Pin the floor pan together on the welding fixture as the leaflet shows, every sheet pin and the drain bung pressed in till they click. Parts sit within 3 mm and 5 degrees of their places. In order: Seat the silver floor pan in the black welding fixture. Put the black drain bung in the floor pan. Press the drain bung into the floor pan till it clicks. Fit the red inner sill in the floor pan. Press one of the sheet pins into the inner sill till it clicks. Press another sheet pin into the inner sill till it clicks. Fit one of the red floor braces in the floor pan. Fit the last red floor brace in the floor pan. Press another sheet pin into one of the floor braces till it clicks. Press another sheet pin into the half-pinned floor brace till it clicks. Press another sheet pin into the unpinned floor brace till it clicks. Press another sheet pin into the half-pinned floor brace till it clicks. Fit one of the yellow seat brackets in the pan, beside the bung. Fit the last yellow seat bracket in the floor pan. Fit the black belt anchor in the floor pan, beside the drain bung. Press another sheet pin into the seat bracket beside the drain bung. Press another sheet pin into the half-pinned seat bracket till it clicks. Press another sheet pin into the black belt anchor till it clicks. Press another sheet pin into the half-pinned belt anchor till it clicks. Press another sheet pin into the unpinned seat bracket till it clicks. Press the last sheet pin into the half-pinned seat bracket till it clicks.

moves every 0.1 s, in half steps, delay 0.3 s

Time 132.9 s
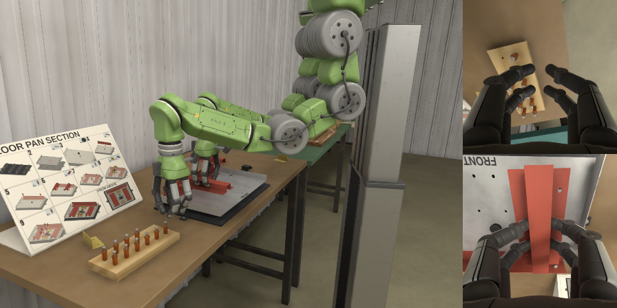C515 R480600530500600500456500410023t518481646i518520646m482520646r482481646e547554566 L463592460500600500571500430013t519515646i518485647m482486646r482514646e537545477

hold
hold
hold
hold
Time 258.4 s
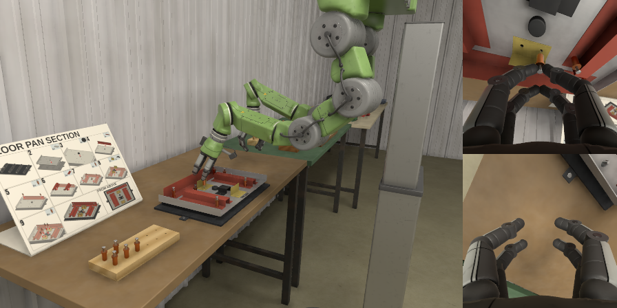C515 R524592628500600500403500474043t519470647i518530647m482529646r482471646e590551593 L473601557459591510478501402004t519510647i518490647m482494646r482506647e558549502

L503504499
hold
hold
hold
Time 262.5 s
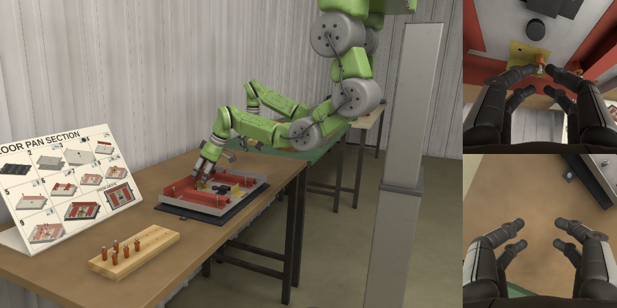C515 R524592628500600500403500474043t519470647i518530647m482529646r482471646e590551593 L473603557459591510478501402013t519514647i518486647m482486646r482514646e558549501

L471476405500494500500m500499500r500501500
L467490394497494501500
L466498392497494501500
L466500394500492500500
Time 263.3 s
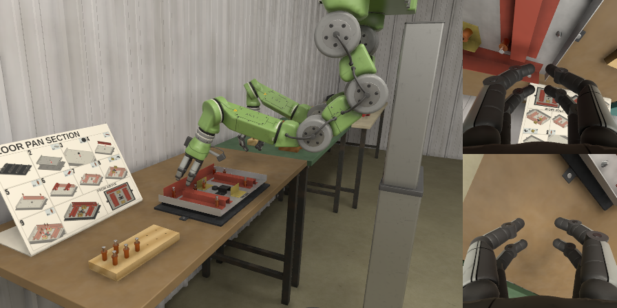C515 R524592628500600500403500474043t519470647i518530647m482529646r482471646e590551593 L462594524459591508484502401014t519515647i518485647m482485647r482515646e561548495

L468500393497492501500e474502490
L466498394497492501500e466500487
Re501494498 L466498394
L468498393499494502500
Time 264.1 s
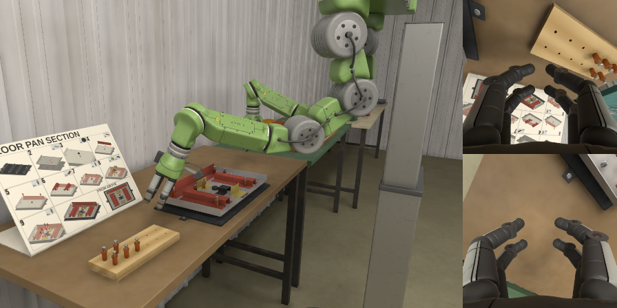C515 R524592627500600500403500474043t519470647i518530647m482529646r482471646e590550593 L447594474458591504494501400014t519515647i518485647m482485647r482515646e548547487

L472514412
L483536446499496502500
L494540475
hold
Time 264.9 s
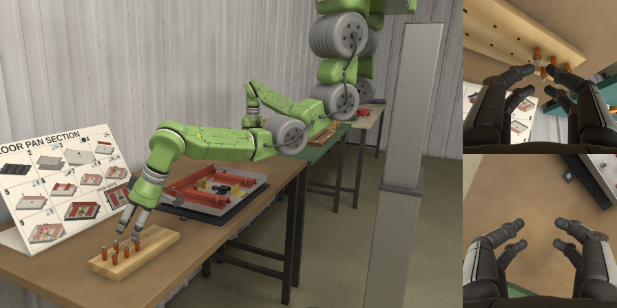C515 R524592627500600500403500474043t519470647i518530647m482529646r482471646e590550593 L439601448458591501499501400014t519515647i518485647m482485647r482515646e536545478

hold
hold
hold
hold
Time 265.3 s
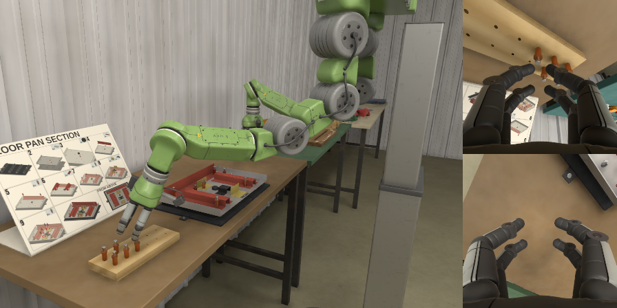C515 R524592627500600500403500474043t519470647i518530647m482529646r482471646e590550593 L439601448458591501499500400014t519515647i518485647m482485647r482515646e536545478

hold
L502506505
L501516507
L500518504
L502516501t500499500i500501500
L502512501m500501500r500499500
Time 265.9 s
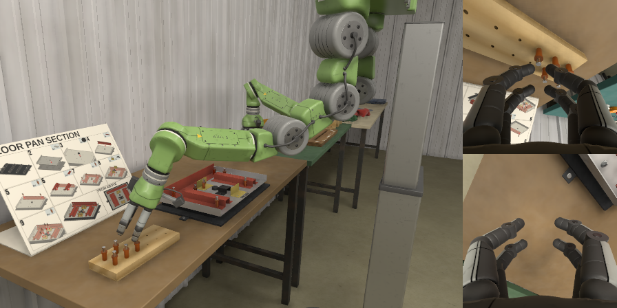C515 R524592627500600500403500474043t519470647i518530647m482529646r482471646e590550593 L439602449458591501499500400014t519515647i518485647m482485647r482515646e537546478

L502506501
hold
L504498500
Lt500497500i500503500m500503500r500498500
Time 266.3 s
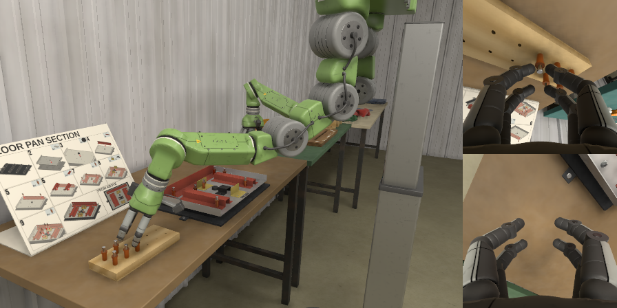C515 R524592627500600500403500474043t519470647i518530647m482529646r482471646e590550593 L438606449458591501499500400013t519514647i518486647m482485647r482515646e536546478

Lt500494500i500506500m500505500r500495500
L502498501
Lt500499499i500501499m500505500r500495500
Li500500499m500505500r500495500
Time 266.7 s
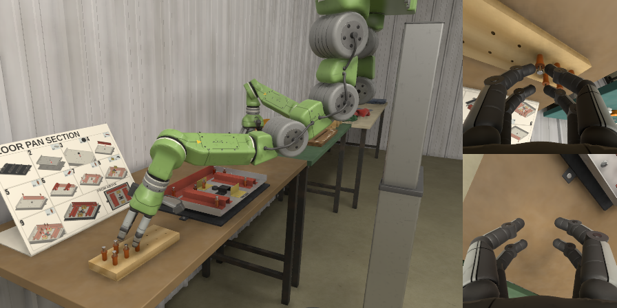C515 R524592627500600500403500474043t519470647i518530647m482529646r482471646e590550593 L438606449458591501499500400010t519513647i518487647m482487647r482514646e536547478

Lt500501499m500505500r500495500
Lt500499499i500502499m500501499r500499499
Lt500496499i500506498m500504498r500496498
hold
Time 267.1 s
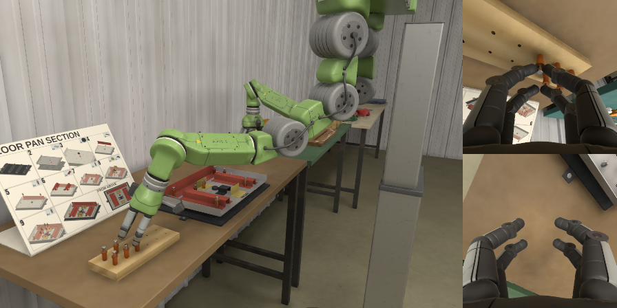C515 R524592627500600500403500474043t519470647i518530647m482529646r482471646e590550593 L438606449458591501499500400008t519511646i518488647m482493647r482508647e536547478

hold
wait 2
L501498503
hold
hold
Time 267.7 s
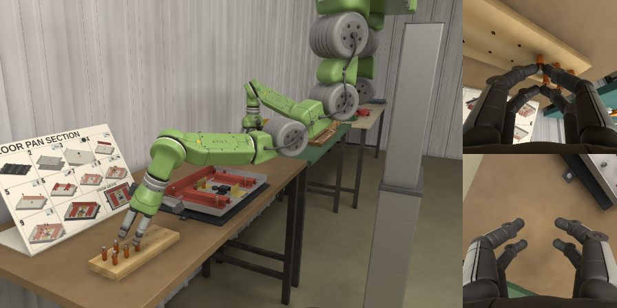C515 R524592627500600500403500474043t519470647i518530647m482529646r482471646e590550593 L438606449458591501499500400005t519510646i518489646m482494646r482507646e536547478

hold
L504488502
L504478502
L503472499
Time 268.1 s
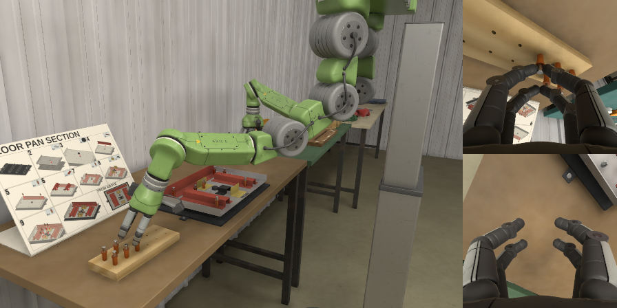C515 R524592627500600500403500474043t519470647i518530647m482529646r482471646e590550593 L438606449458591501499500400005t519510646i518489646m482494646r482507646e536547478

L503470499
L502454501
L502438505
L504422520
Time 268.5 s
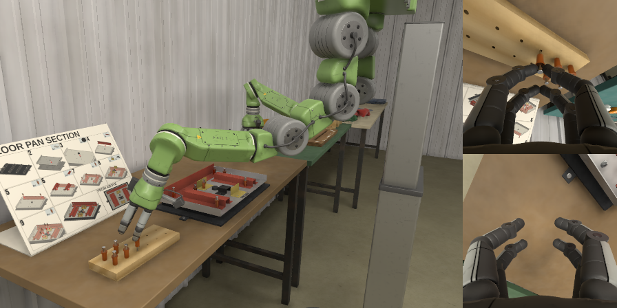C515 R524592627500600500403500474043t519470647i518530647m482529646r482471646e590550593 L438602449458591500499500400005t519510646i518489646m482494646r482507646e537546478

L506420540
L508446572
L512476598
L516494609t500496498i500505498m500505498r500496498
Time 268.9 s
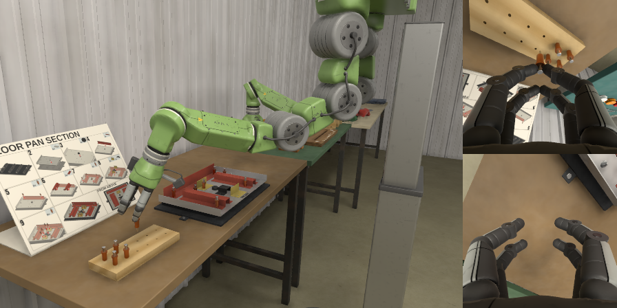C515 R524592627500600500403500474043t519470647i518530647m482529646r482471646e590550593 L439588452457590500499500400005t519510646i518489646m482494646r482507646e537543479

L519498610500498500500t500495498i500506498r500495498e523512535
L522500609e524512533
L524500606e522506528
L526498605e521502525
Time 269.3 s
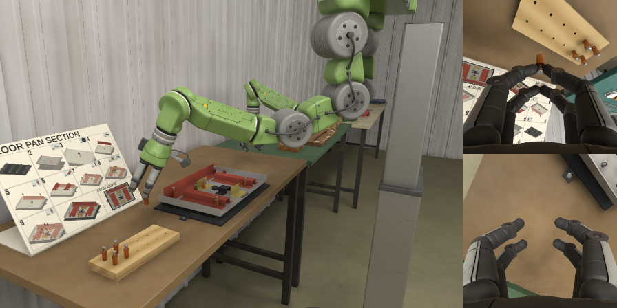C515 R524592628500600500403500474043t519470647i518530647m482529646r482471646e590550593 L441583473458591500500500400004t519510646i518489646m482494646r482507646e541542486

L530498606e520504524
L533498606501498498500
L535500605t500497499r500496498
L539500602t500496499r500495498
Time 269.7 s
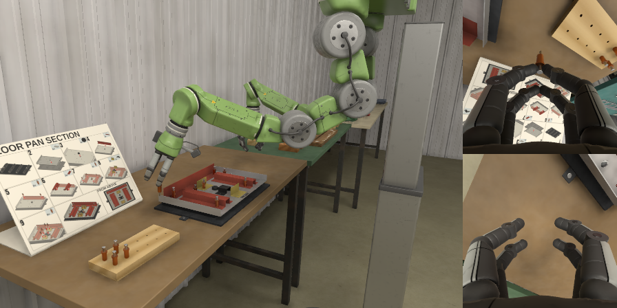C515 R524592627500600500403500474043t519470647i518530647m482529646r482471646e590550593 L445583496457590499501499400004t519510646i518489646m482494646r482506646e547544492

L541498601502500501500t500497499m500504498r500496498
L544498600t500496498m500505498r500495498
L547500599m500504498r500496498
L550500596m500505498r500495498
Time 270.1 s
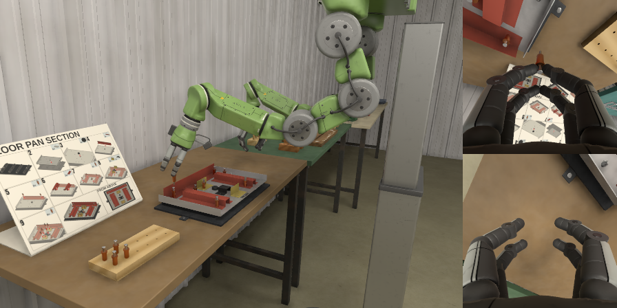C515 R524592628500600500403500474043t519470647i518530647m482529646r482471646e590551593 L453583519458591498502499400004t519510646i518489646m482494646r482506646e551544497

L551498594503500499500i500507498
L554498593
L556502592501498498500
L553514582
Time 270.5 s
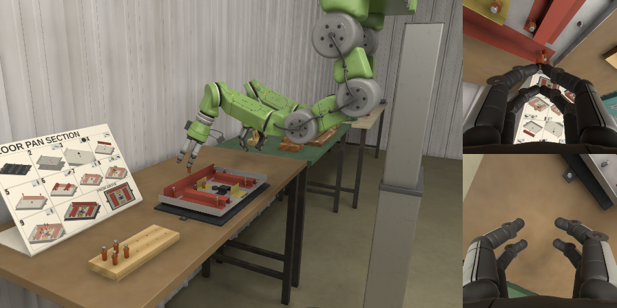C515 R524592628500600500403500474043t519470647i518530647m482529646r482471646e590551593 L463583541457590498502499400004t519510646i518489646m482494646r482506646e553544501

L544530567
L528546544t500496499i500505498m500504498r500496498
L517556521r500497499
L506556505502500501500r500496498
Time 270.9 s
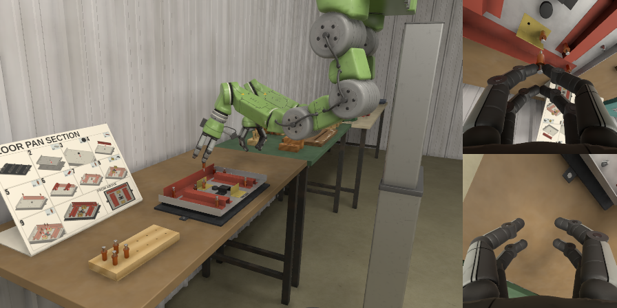C515 R524592628500600500403500474043t519470647i518530647m482529646r482471646e590551593 L474586560458591498504499400004t519510646i518490647m482494646r482506646e554542507

L503550499i500506497m500505498r500495498
L502528496t500495498
hold
Lt500497499i500505499m500504499r500496499
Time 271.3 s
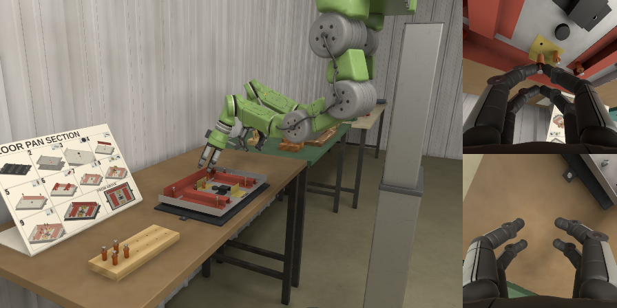C515 R524592628500600500403500474043t519470647i518530647m482529646r482471646e590551593 L477599564458591498504499400004t519510646i518490647m482494646r482507646e555546508

hold
hold
Li500505498
L501500498
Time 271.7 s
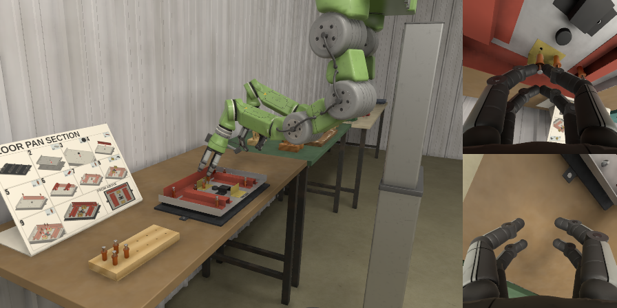C515 R524592628500600500403500474043t519470647i518530647m482529646r482471646e590551593 L477600564458591498504500400004t519510646i518490647m482494646r482507646e555546508

L499500497
hold
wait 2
L503500497
L506502496501500498500
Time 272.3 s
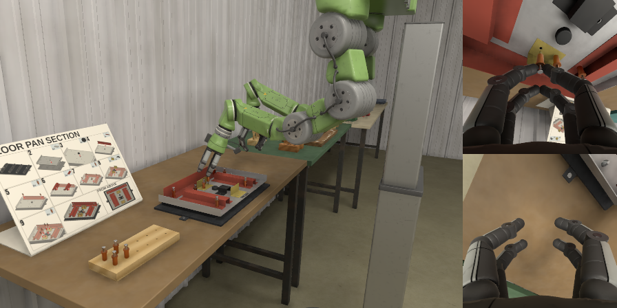C515 R524592628500600500403500474043t519470647i518530647m482529646r482471646e590551593 L476600564458591498504500400004t519510647i518490647m482494646r482507646e555546508

L503504497
L499504497
L498506499
L498506499
L501506498
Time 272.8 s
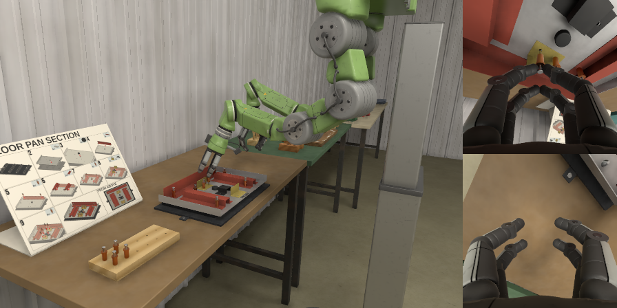C515 R524592628500600500403500474043t519470647i518530647m482529646r482471646e590551593 L477601564459591498504500400004t519510647i518490647m482494646r482507646e555546508

L503506499
hold
hold
hold
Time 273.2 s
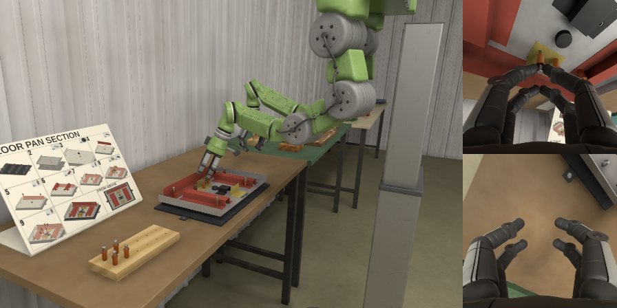C515 R524592628500600500403500474043t519470647i518530647m482529646r482471646e590551593 L476602564459591498504500400004t519510647i518490647m482494646r482507646e555547508

L501504498t500493497i500508496m500508496r500493496
L501508498t500492497i500510496m500509496r500491496
L503512497m500510496r500490496
L503514497i500511496
L504516495t500492496i500512495m500510495r500490495
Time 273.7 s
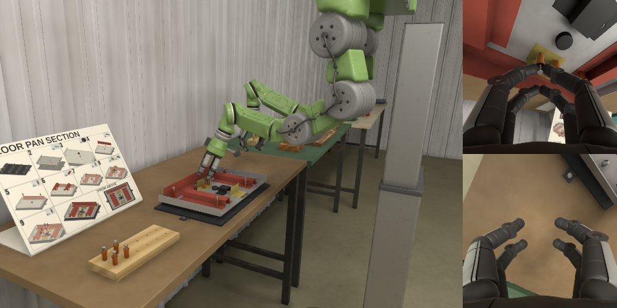C515 R524592628500600500403500474043t519470647i518530647m482529646r482471646e590551593 L476603564459591498504500400003t519510646i518490646m482494646r482506646e555547508

L503520493t500491496i500514494m500513494r500487494
L503520493t500489495i500516493m500515492r500485492
Lt500487494i500518492m500517491r500483491
Lt500486494i500520491m500519490r500481490
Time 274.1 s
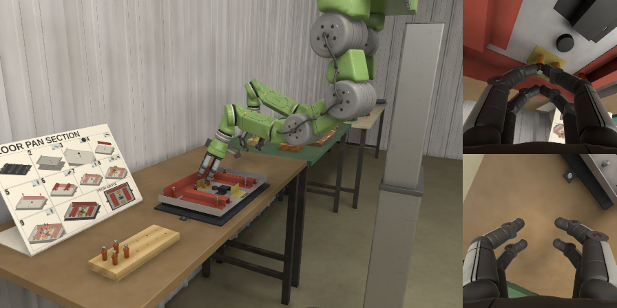C515 R525592628500600500403500474043t519470647i518530647m482529646r482471646e590551593 L476604564458591499504501400002t519509646i518490646m482495646r482506646e555547508

Lt500485492i500522489m500521488r500479488
L503516495
L502508496t500485493
L502500496i500522490
L501494498
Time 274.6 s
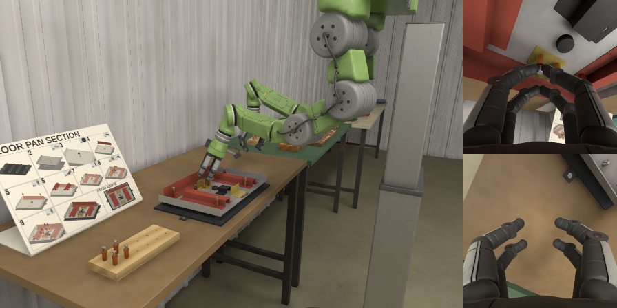C515 R525592628500600500403500474043t519470647i518530647m482529646r482471646e590551593 L476605564458591499504501400002t518509646i518491646m482495646r482505646e555547508

L501492498
L501492498
hold
L501492498
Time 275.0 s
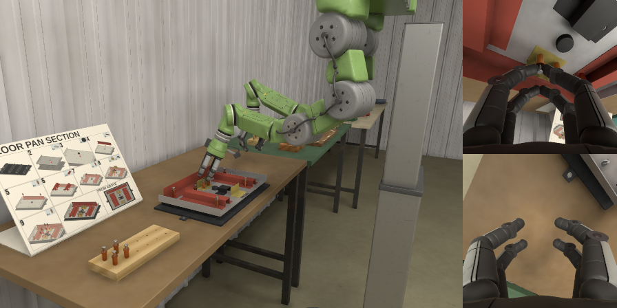C515 R524593628500600500403500474043t519470647i518530647m482529646r482471646e590551593 L476604564459591499504500400002t519509646i518491646m482495646r482505645e555547508

hold
Lt500488494i500517492m500516492r500484492
L501496498t500496499i500506498m500506498r500494498
L501498498t500501500i500499500m500499500r500501500
Lt500501500m500499500r500501500
Lt500502499i500498499m500498499r500502499
Lt500502499i500498499m500498499r500502499
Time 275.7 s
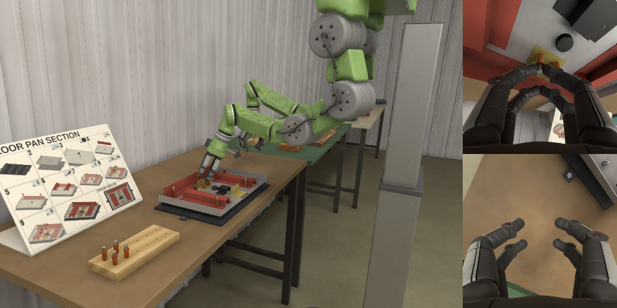C515 R524592628500600500403500474043t519470647i518530647m482529646r482471646e590551593 L476604564458591499504500400003t519509647i518490647m482494646r482506646e555547508

Lt500504500i500497500m500497500r500503500
Lt500503500i500497500m500497500
Lt500501500i500499500m500495500r500504500
L503500499m500496501r500504501
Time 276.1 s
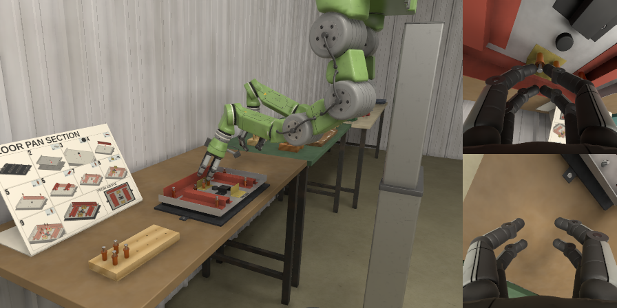C515 R524592628500600500403500474043t519470647i518530647m482529646r482471646e590551593 L476604564459591499504500400009t519512646i518487646m482492645r482508645e555547508

L503500499m500496501
L503500499r500502501
hold
Lt499500500r500501500
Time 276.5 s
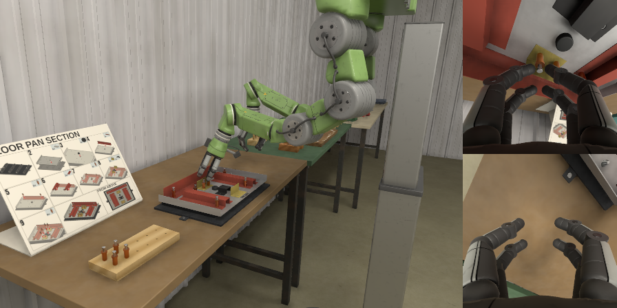C515 R524592628500600500403500474043t519470647i518530647m482529646r482471646e590551593 L476604564459591498504500400013t519514646i518485647m482488646r482512646e555547508

hold
L502486496
L499460493
L490450473t500502500i500499500m500499500r500501500
L477456441500502500500
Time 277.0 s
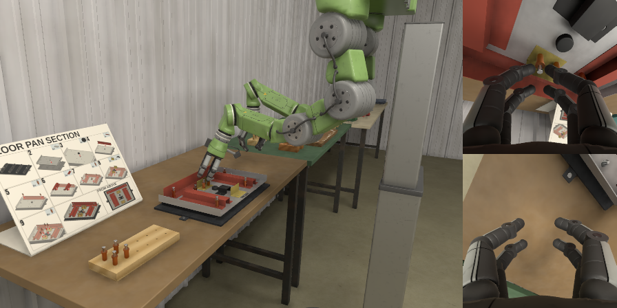C515 R524592628500600500403500474043t519470647i518530647m482529646r482471646e590551593 L477604564459591498504500400012t518514646i518485647m482486647r482514647e555547508

L466472416m500499500r500501500
L460488405
L458498401
L457498403
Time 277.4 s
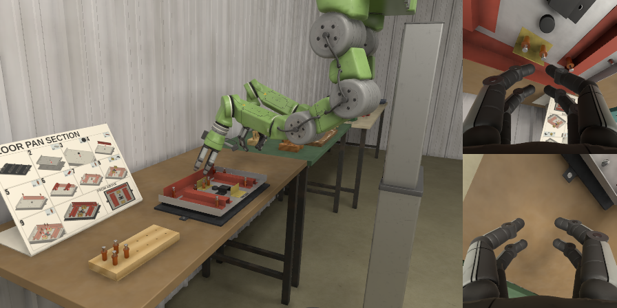C515 R525592628500600500403500474043t519470647i518530647m482529646r482471646e590551593 L472594553459591499503501400015t518516646i518485647m482485647r482515647e556546503

L459498404499500502500
L460500405
L461500403
L460498405499502502500
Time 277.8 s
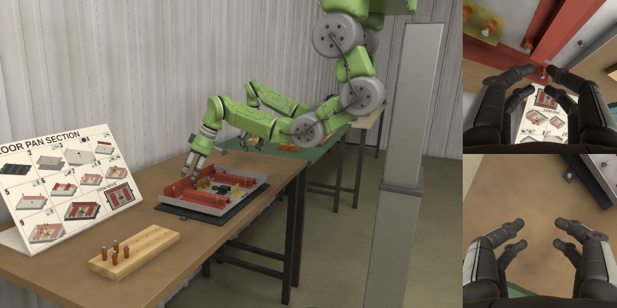C515 R524592628500600500403500474043t519470647i518530647m482529646r482471646e590551593 L464594534459591500502501400015t518516646i518485647m482485647r482515647e557546499

L459498404
L459498404
L460498402
L459498404
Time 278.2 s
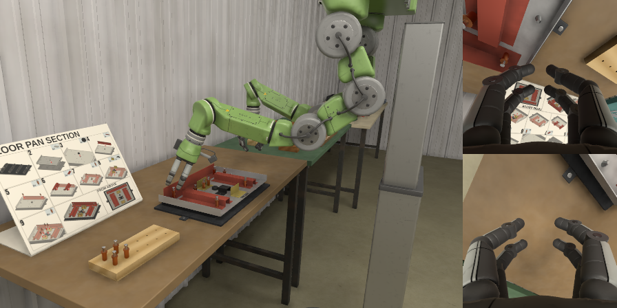C515 R524592628500600500403500474043t519470647i518530647m482529646r482471646e590551593 L454594511458591501501501400015t518516646i518485647m482485647r482515647e555547495

L459498404497500501500
L460498405
L460498405
L461498403499500502500
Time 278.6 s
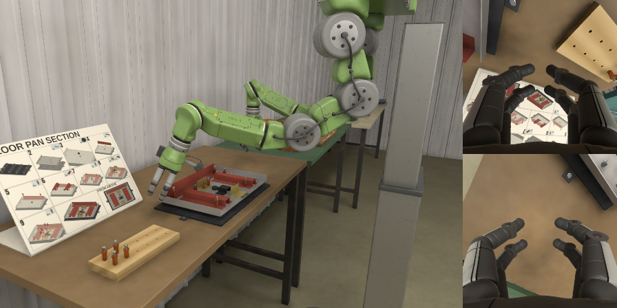C515 R524592628500600500403500474043t519470647i518530647m482529646r482471646e590551593 L446594492458591501501501400015t518516646i518485647m482485647r482515647e550546492

L460498405499502502500
L460498405
L460498405
L460502406
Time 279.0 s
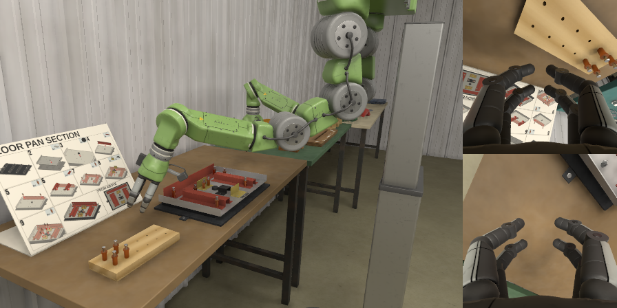C515 R524592628500600500403500474043t519470647i518530647m482529646r482471646e590551593 L436594468458591501500501400015t518516646i518485647m482485647r482515647e537544485

L469516424
L482534454
L493536481
L499516497497500501500
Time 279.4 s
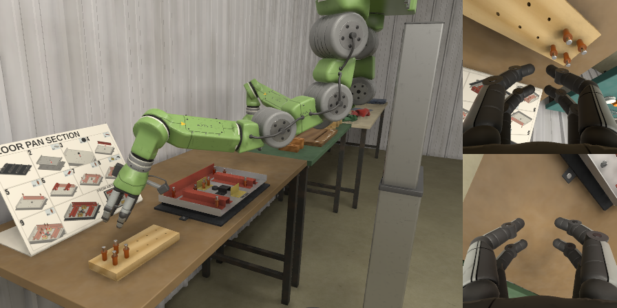C515 R524592627500600500403500474043t519470647i518530647m482529646r482471646e590551593 L428595450458591501499501400015t518516646i518485647m482485647r482515647e528540477

hold
hold
L504498502
hold
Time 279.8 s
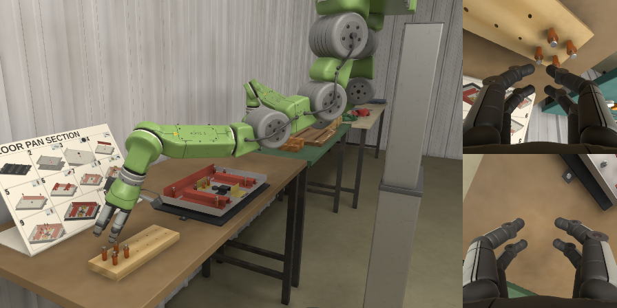C515 R524592627500600500403500474043t519470647i518530647m482529646r482471646e590551593 L426601446458591500499500400015t518516646i518485647m482485647r482515647e524540474

hold
L501498503
hold
hold
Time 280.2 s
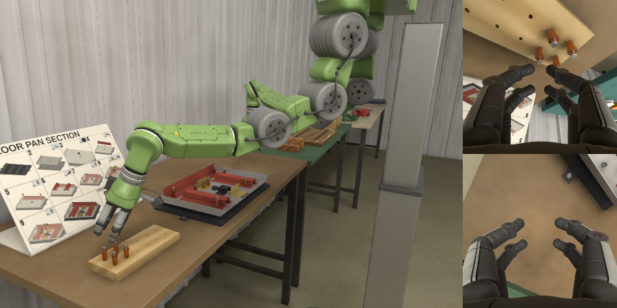C515 R524592627500600500403500474043t519470647i518530647m482529646r482471646e590551593 L426601446458591500499500400015t518516646i518485647m482485647r482515647e524540474

L504496502
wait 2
L504508502
L504516502502500501500
L502518501
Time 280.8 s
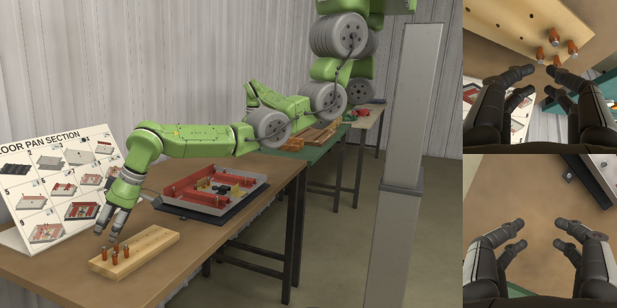C515 R524592627500600500403500474043t519470647i518530647m482529646r482471646e590551593 L426601446458591500499500400015t518516646i518485647m482485647r482515647e524540474

L503514499t500498500i500501500m500501500r500499500
L504510500t500498499i500505498m500505498r500495498
L504506502t500499500i500501500m500501500r500499500
L504502502t500498500i500503499m500504499r500497499
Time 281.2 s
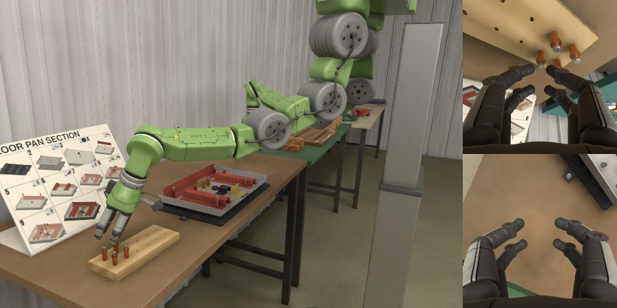C515 R524592627500600500403500474043t519470647i518530647m482529646r482471646e590551593 L426604446458591501499501400015t518516646i518485647m482485647r482515647e524541474

Lt500497499i500505498m500505498r500495498
Lt500497501i500502501m500502501r500498501
Lt500497501i500502501m500502501r500498501
L502498501t500502501i500497502m500501502r500499502
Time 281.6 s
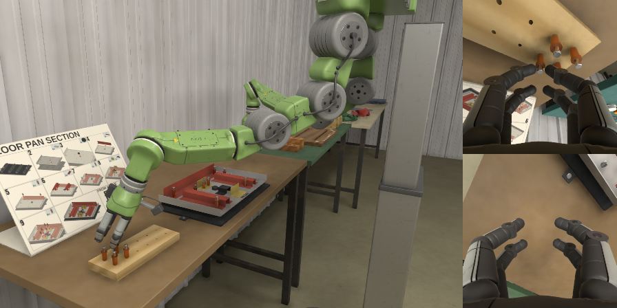C515 R524592627500600500403500474043t519470647i518530647m482529646r482471646e590551593 L426606446458591501499501400011t518514646i518487646m482487646r482513646e524541474

Lm500504500r500496500
Li500497500m500505500r500495500
Lt500499500i500501500m500501500r500499500
Lt500494498i500507497m500505497r500495497
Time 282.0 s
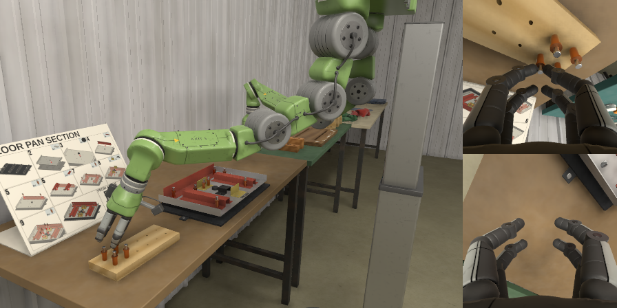C515 R524592627500600500403500474043t519470647i518530647m482529646r482471646e590551593 L426606446458591501499500400008t518512647i518488647m482491647r482510647e524541474

Li500509497m500506497r500494497
Lt500499500i500501500m500502500r500498500
Lt500497499i500504499m500505498r500495498
Lm500506498
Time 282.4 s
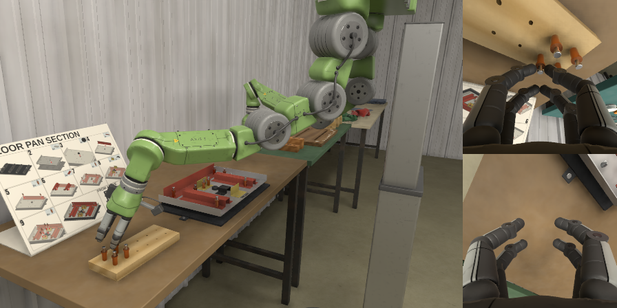C515 R524592627500600500403500474043t519470647i518530647m482529646r482471646e590551593 L426606446458591501499501400008t518512647i518488646m482493646r482507646e524541474

Li500505498r500494497
Lm500506498r500494498
hold
Lt500496499
Lm500507497r500493497
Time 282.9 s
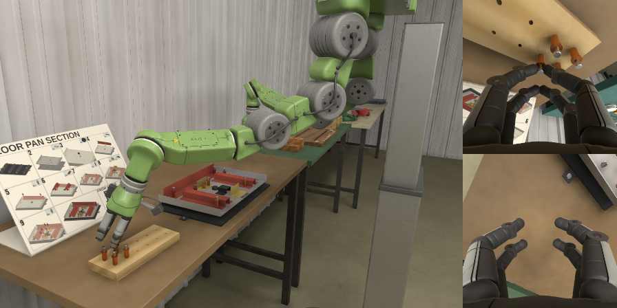C515 R524592627500600500403500474043t519470647i518530647m482529646r482471646e590551593 L426606446458591501499501400005t518511646i518490646m482494646r482506646e524541474

L503488499
L504478500i500505498
L502470501
L503468503
L502452505
L503442517
